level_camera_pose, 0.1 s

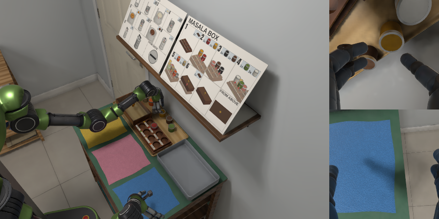R -65 1209 536, 48 82 31, 55 0 -84, 126, tips 0 -75 146, 12 74 147, -12 74 147. L -27 1255 1208, 26 96 -8, 28 0 96, 45, tips 0 32 145, 12 -30 146, -12 -31 146. Base. Camera 1343, 0 72 69, 100 0 0
R484802384548582531555500416126t500500500i500500500m500500500 L493814552526596492528500596045t500500500i500500500m500500500 B500500500

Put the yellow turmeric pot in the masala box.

L494818555526596492529500596045
